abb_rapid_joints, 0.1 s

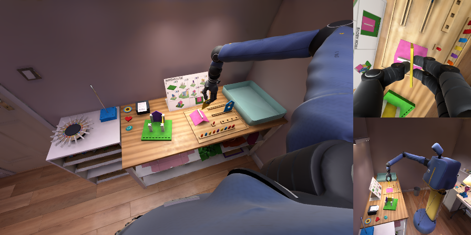R joints 100 61 -121 95 -67 2 -68, 735 -542 221, 1 0 -100, -98 -20 -1, 1, tips 0 -13 176, 15 9 178, -15 11 177. Torso joints 862. Base. Head -22 50. Camera 129 -38 913, 59 -24 -77, -37 -93 0
MoveAbsJ [100.4,61.0,-120.9,95.2,-67.2,2.1,-68.3], vmax, fine, tool0;
g_MoveTo 0.7;
Set_thumb [0.0,-13.1,176.1];
Set_index [15.2,9.5,177.9];
Set_middle [-15.2,10.6,177.4];
Set_torso [861.9];
Set_base [0.0,0.0,0.0];
Set_head [-21.9,50.0];

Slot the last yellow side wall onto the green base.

MoveAbsJ [102.5,57.0,-121.4,97.9,-68.3,3.4,-69.5], vmax, fine, tool0;
g_MoveTo 0.0;
Set_thumb [0.0,0.1,169.9];
Set_index [15.2,-1.4,173.1];
Set_middle [-15.2,1.2,173.3];
Set_torso [860.2];
